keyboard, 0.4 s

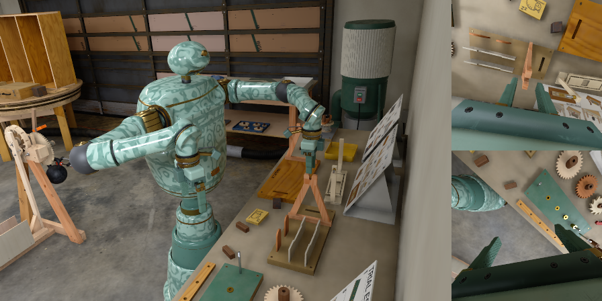R -136 566 922, 1 100 0, 51 -1 -86, 110. L 269 611 1170, 1 100 0, 43 -1 90, 38. Base. Camera 872, -3 41 91, 100 7 0

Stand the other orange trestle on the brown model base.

L> f8
